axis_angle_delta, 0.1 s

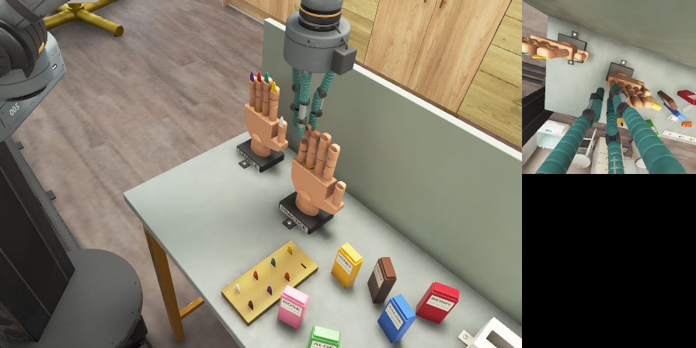R 658 70 223, 0 0 -100, 96 29 0, 19. Base. Camera 625 -529 682, -5 70 -71, 99 11 4

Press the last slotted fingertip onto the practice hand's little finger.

position: 0.0 0.0 -0.5; rotation: -0.14 0.99 0.01 0.5; gripper: 0.8
base: 0.0 0.0 0.0
